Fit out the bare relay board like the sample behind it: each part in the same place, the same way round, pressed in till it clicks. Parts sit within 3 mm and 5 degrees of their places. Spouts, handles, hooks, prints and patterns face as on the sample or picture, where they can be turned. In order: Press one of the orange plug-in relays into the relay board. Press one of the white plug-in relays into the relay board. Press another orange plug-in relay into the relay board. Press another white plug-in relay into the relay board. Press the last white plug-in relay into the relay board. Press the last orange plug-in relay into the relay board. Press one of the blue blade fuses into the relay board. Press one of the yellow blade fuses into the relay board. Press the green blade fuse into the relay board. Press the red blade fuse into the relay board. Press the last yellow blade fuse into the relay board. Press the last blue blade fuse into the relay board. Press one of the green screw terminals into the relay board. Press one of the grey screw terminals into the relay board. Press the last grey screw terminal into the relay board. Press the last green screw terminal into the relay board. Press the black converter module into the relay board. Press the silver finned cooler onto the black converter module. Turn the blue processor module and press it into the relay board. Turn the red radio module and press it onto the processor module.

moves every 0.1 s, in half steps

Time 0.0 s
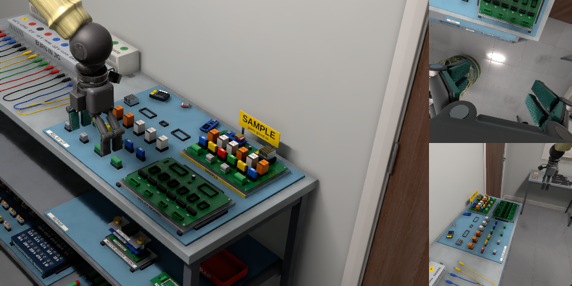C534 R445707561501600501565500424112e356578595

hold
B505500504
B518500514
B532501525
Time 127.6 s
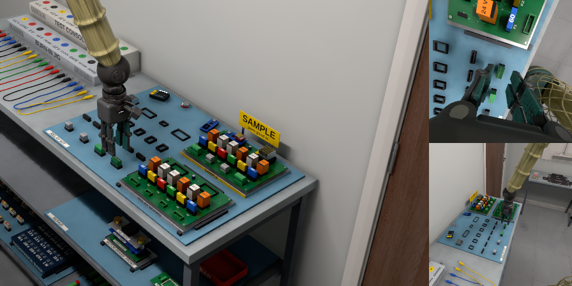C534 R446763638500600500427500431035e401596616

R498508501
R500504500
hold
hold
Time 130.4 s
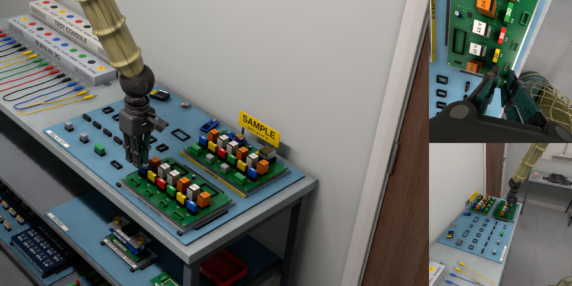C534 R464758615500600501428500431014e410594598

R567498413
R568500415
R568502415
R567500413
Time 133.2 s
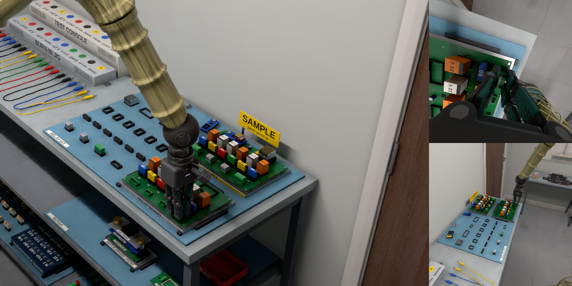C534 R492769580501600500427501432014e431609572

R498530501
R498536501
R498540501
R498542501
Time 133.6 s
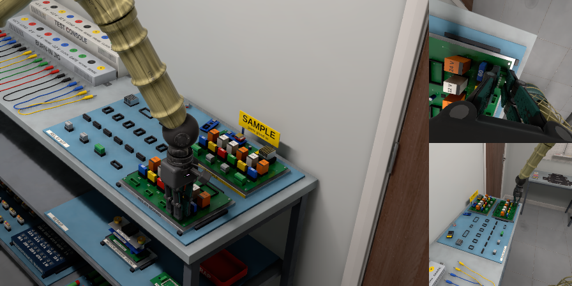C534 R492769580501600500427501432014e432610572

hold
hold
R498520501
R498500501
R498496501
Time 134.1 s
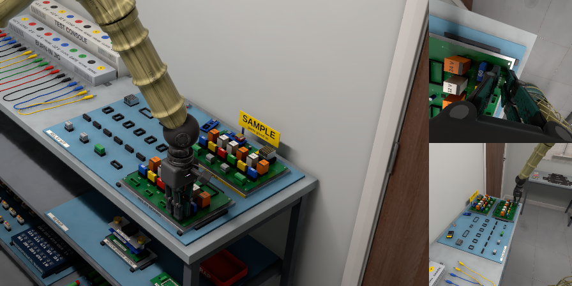C534 R492769580500600500427500432014e431609572

R499494503
R499494503
hold
hold
hold
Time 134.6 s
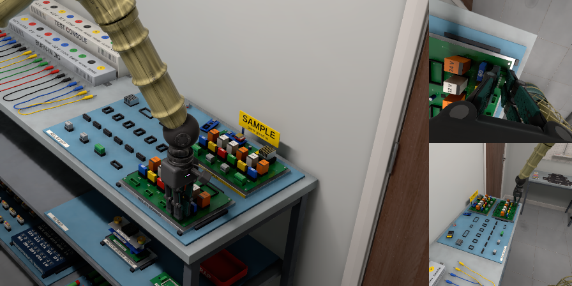C534 R492769580500600500427500432014e431609572

R499494503500500500510
R498494501500500500508
hold
hold
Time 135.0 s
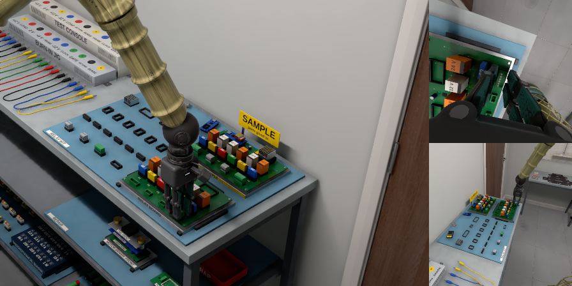C534 R492768581501600500427501432022e430608572

R498490501
R500472500
R494460508
R482460521
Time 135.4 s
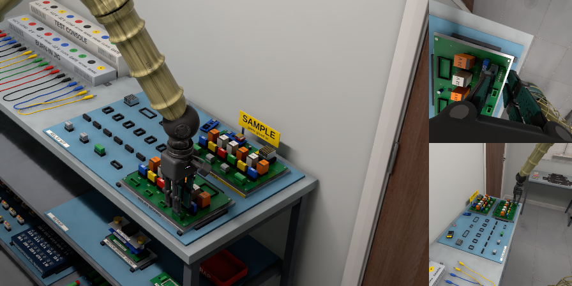C534 R491763582501600500427501432022e428605572

R465472540e472472522
R448484563e469474540
R434494578500500500513e468478555
R428498586e467480562
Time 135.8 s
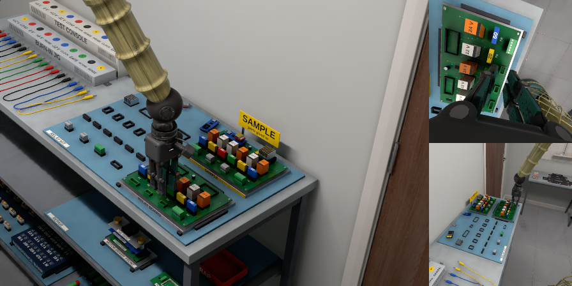C534 R480760595501600500427501432029e421599581

R428498584e467484562
R430498584e465484563
R430498584e464486561
R430500586e463488559
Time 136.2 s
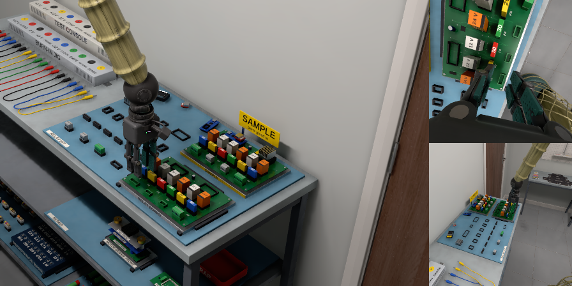C534 R464760613501600500427501432035e413596595

R428500586
R428498584
R430498584
R430500584
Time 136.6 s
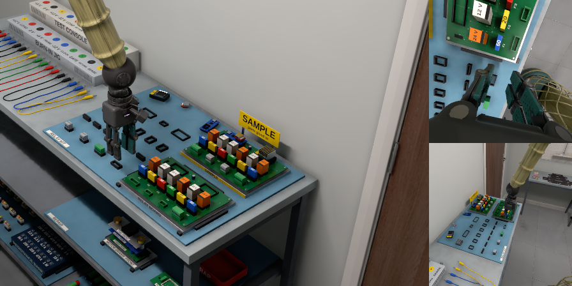C534 R449760631501600500427500432035e403594609

R430500584
R430500584
R430498584
R430498584
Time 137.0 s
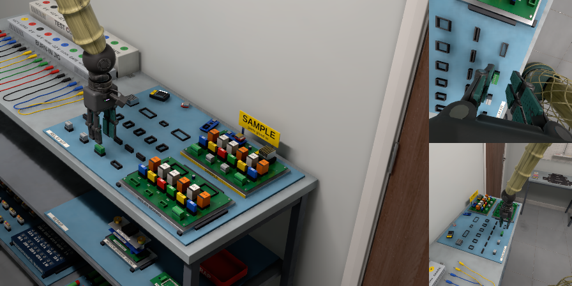C534 R433760649501600500427500432035e391593623

R433500582
R436502579e454504544
R444506566
R458510549
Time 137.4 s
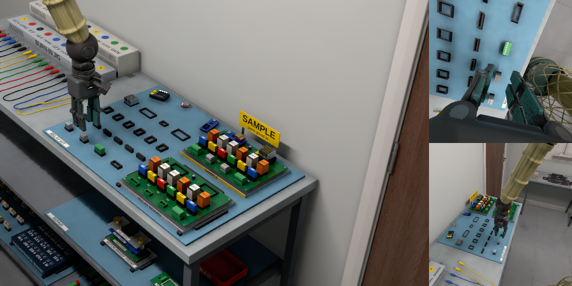C534 R420761664501600500427500432035e380594634

R474514530
R490516514
R498516505
R500510500
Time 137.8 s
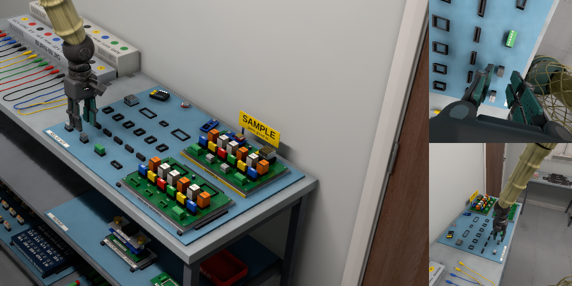C534 R418764667500600500427500432035e379597637

R500504500
hold
hold
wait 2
R500520500
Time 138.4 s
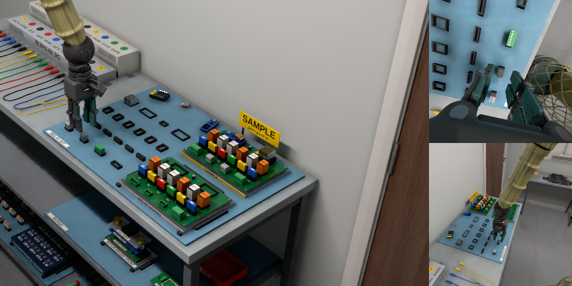C534 R418764667500600500427500432035e379597637

R499540498500498500500
R500544500
R500534500500498500500
R497520499
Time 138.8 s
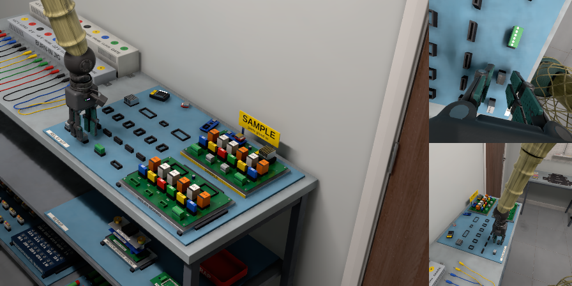C534 R418773667500600500428500431035e384603641

R497512499
hold
hold
R500498500500500500465
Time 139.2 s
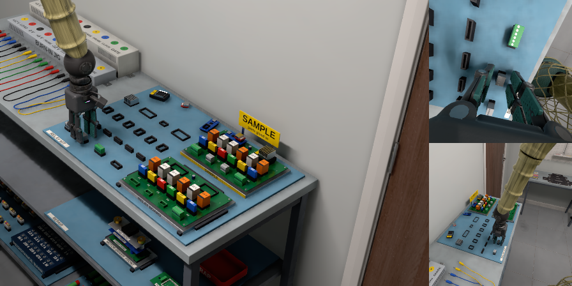C534 R418774667500600500428500431035e385604641

hold
hold
hold
R500496500
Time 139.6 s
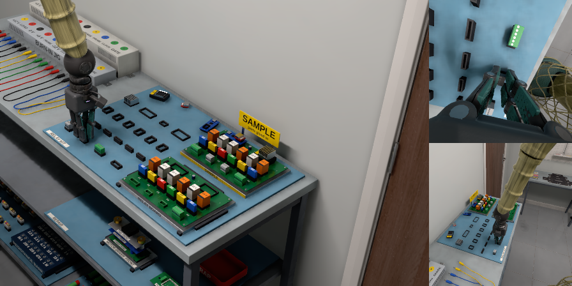C534 R418774667500600500428500431014e385604641

R500478500
R500456500
R502438495
R509432484
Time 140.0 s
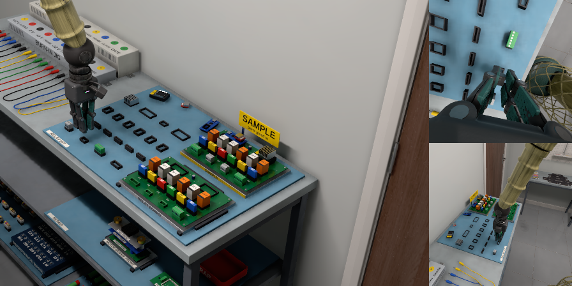C534 R419764666500600500428500431014e381598638

R529446462
R550470442
R563490425
R569498417
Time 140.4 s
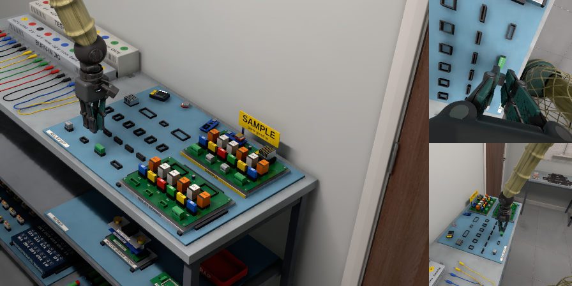C534 R430758653500600500428500431014e385592627

R570498414e561498439
R570498414
R570500414
R570502414
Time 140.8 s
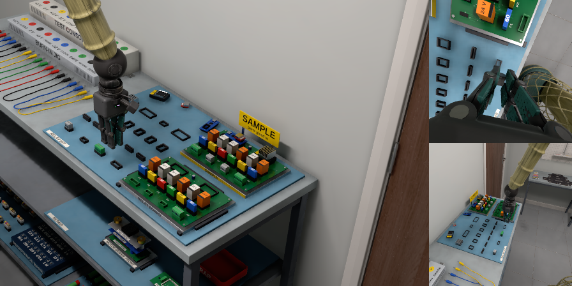C534 R445758635500600501428500431014e398592613

R570500414
R570498414499502498500
R570498414
R570500414
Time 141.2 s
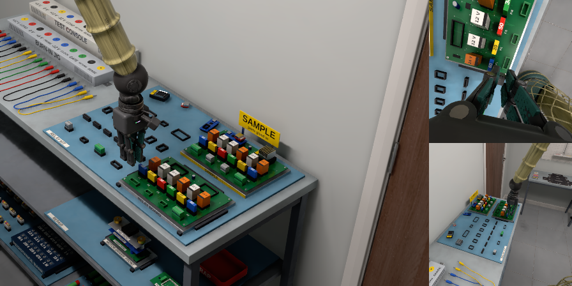C534 R461758616500600501427501431014e408593600

R570500414
R570500414e539514436
R569502417e540518438
R562508423e536520445
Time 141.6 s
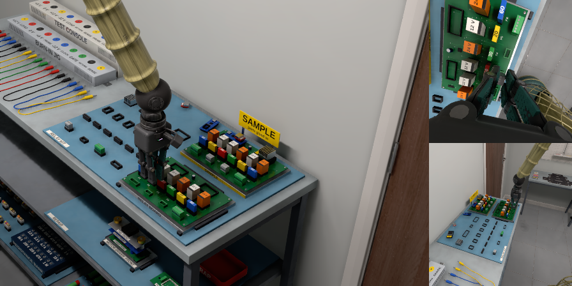C534 R476758598500600501427501431014e417596585

R546516444e532524464
R531524462e527526480
R513524483e521522495
R503518497e515516499
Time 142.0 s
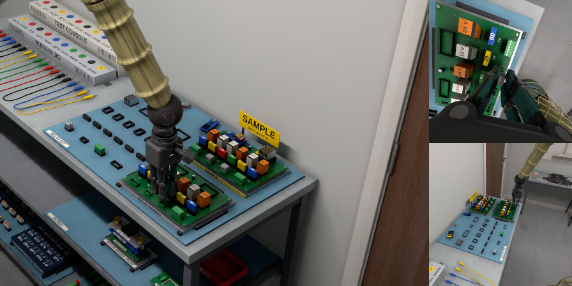C534 R482763591500600500427500431014e423601579

R498510501
R498506501
hold
hold
R498500501
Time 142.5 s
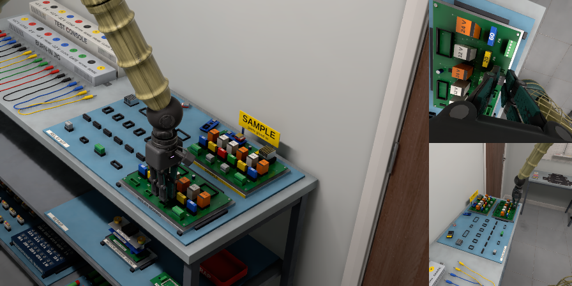C534 R482764591501600500427501431014e424602579

hold
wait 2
R498506501
R498514501500502500500
R499514504
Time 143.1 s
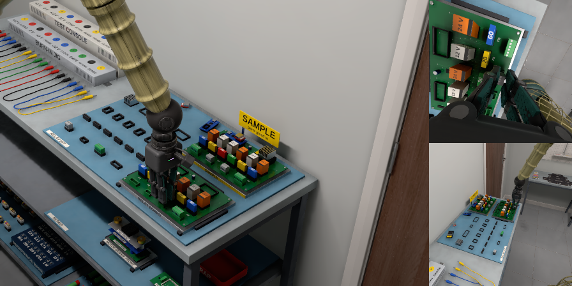C534 R482766591500600500427501432014e425603580

R498508507
R494504502
R493504498
R494504496
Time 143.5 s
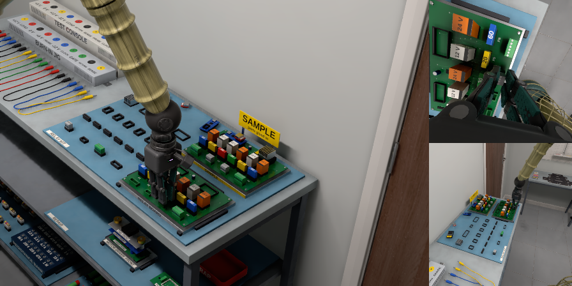C534 R482767592502600500427502432014e425604580

R498504494
R503506497499500503500
R504506501
R501512502
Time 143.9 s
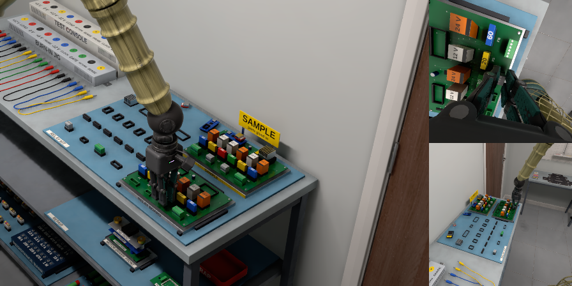C534 R482768591500600500427500432014e426605580

R496518501
R496524501
R496534501
R498536501
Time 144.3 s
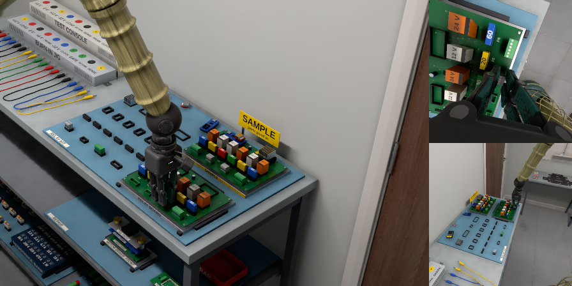C534 R482768591501600500427501432014e427606581

hold
hold
R498516501
R498500501
R498496501
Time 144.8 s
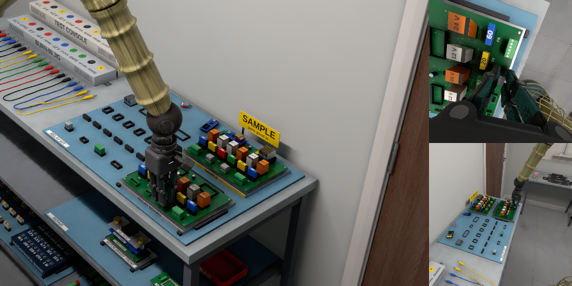C534 R482768591501600500427500432014e426605581

hold
hold
R499494503501500502510
R498494501501500502508
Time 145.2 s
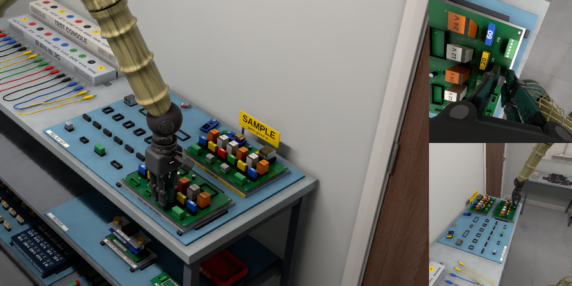C534 R482768591500600500427500432017e426605581

hold
hold
R499490503
R499472503
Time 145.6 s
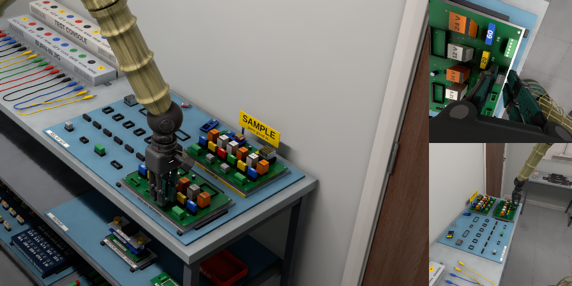C534 R482767592500600500427500432022e426604580

R491462510
R477462525
R459474548500500500513
R442488571
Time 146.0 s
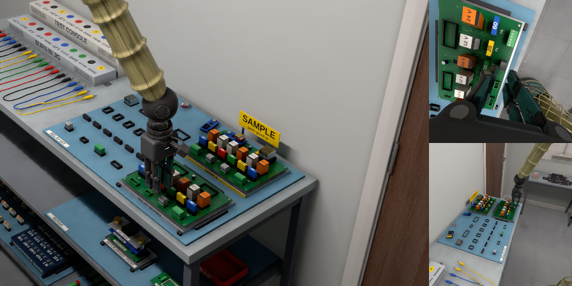C534 R477760597500600501427500432027e419598583

R431496583
R426498587e461486564
R426498587e460488562
R426500585500500500500e460488562
